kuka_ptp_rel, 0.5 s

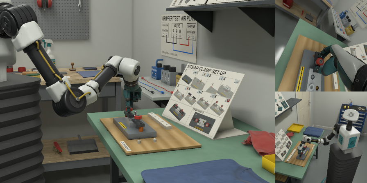R joints 15 22 104 40 -85 -26, 489 -283 92, 0 -2 -100, 82 57 -1, 36, tips 15 21 125, 24 72 126, 6 73 125, -10 40 66, -22 39 60. Torso joints 437. Base. Camera -741 -1287 481, 77 60 -19, 61 -79 0

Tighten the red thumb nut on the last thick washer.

PTP_REL {A1 11.53, A2 0.03, A3 -15.54, A4 14.29, A5 -16.35, A6 -34.31}
GRIP(22.2)
SET_thumb({thumb_x -1.3, thumb_y 8.2, thumb_z 0.1})
SET_index({index_x 0.0, index_y -9.4, index_z 0.1})
SET_middle({middle_x 0.0, middle_y -7.6, middle_z 0.1})
